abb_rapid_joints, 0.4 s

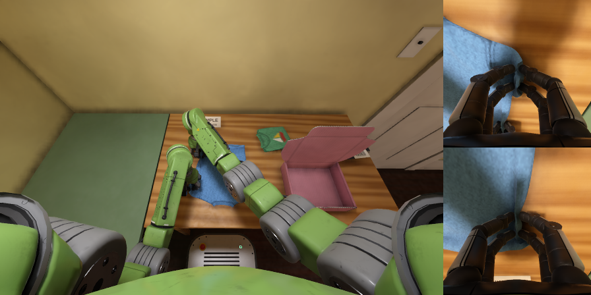R joints -34 31 22 40 142 114 86, 539 105 16, 0 0 -100, 0 100 0, 4, tips 19 -10 147, 18 10 147, -18 9 147, -18 -11 146. L joints -11 -30 45 93 53 -139 -26, 371 141 17, 0 0 -100, 0 100 0, 5, tips 18 10 147, 18 -11 146, -18 -11 146, -18 9 147. Torso joints 718. Base. Head 0 57. Camera 102 1 752, 54 0 -84, 0 -100 0
T_ROB_R: MoveAbsJ [-33.5,30.8,22.1,40.2,142.3,114.0,85.9], vmax, fine, tool0;
T_ROB_R: g_MoveTo 4.1;
T_ROB_R: Set_thumb [18.7,-10.0,146.7];
T_ROB_R: Set_index [18.4,10.2,147.2];
T_ROB_R: Set_middle [-18.4,8.7,147.3];
T_ROB_R: Set_ring [-18.4,-10.8,146.5];
T_ROB_L: MoveAbsJ [-11.2,-30.1,45.2,93.4,53.1,-139.0,-25.6], vmax, fine, tool0;
T_ROB_L: g_MoveTo 4.9;
T_ROB_L: Set_thumb [18.2,9.6,146.8];
T_ROB_L: Set_index [18.4,-11.3,146.2];
T_ROB_L: Set_middle [-18.4,-10.8,146.3];
T_ROB_L: Set_ring [-18.4,8.9,146.8];
Set_torso [718.3];
Set_base [0.0,0.0,0.0];
Set_head [0.0,57.2];

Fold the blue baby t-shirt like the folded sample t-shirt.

T_ROB_R: MoveAbsJ [-33.3,30.7,22.0,40.3,142.4,113.8,85.8], vmax, fine, tool0;
T_ROB_R: g_MoveTo 0.0;
T_ROB_R: Set_thumb [18.7,-5.2,146.6];
T_ROB_R: Set_index [18.4,3.5,146.1];
T_ROB_R: Set_middle [-18.4,1.7,146.3];
T_ROB_R: Set_ring [-18.4,-2.9,146.6];
T_ROB_L: MoveAbsJ [-11.4,-29.9,45.2,93.1,53.1,-138.9,-25.3], vmax, fine, tool0;
T_ROB_L: g_MoveTo 0.0;
T_ROB_L: Set_thumb [18.2,2.8,147.1];
T_ROB_L: Set_index [18.4,-3.5,146.4];
T_ROB_L: Set_middle [-18.4,-2.2,146.6];
T_ROB_L: Set_ring [-18.4,1.6,146.6];
Set_head [0.1,57.2];
